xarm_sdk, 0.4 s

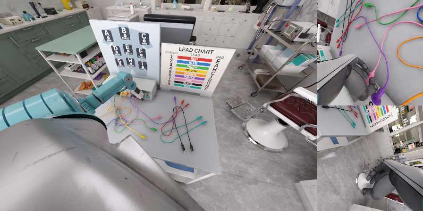R 429 -339 178, 24 -34 -91, 82 57 0, 24, tips 15 27 124, 21 66 125, 4 66 125. L 404 552 31, 13 52 -84, -45 79 42, 2, tips 19 -34 106, 19 -58 107, 7 -45 62. Base. Head 43 50. Camera 110 53 601, 47 44 -76, 68 -73 0
right.set_servo_cartesian([429.2, -338.8, 178.5, 179.9, 24.9, 124.8])
right.set_gripper_position(213)
right.move_thumb(15.2, 27.2, 124.0)
right.move_index(21.0, 66.2, 125.2)
right.move_middle(4.2, 66.3, 125.0)
left.set_servo_cartesian([404.1, 552.3, 31.3, 153.3, 19.4, -160.1])
left.set_gripper_position(18)
left.move_thumb(19.3, -34.2, 105.8)
left.move_index(19.3, -57.6, 106.9)
left.move_middle(6.6, -44.8, 62.5)
base.move(0.0, 0.0, 0.0)
head.move(43.1, 49.9)

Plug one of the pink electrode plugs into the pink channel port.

right.set_servo_cartesian([429.5, -338.8, 178.6, 179.9, 24.9, 124.8])
right.move_thumb(15.2, 26.8, 124.1)
right.move_index(21.0, 66.5, 125.2)
right.move_middle(4.2, 66.9, 125.1)
left.set_servo_cartesian([408.1, 556.7, 33.2, 152.7, 20.6, -162.6])
left.set_gripper_position(0)
left.move_thumb(19.5, -46.2, 99.8)
left.move_index(21.3, -45.6, 99.8)
left.move_middle(6.5, -44.8, 62.6)
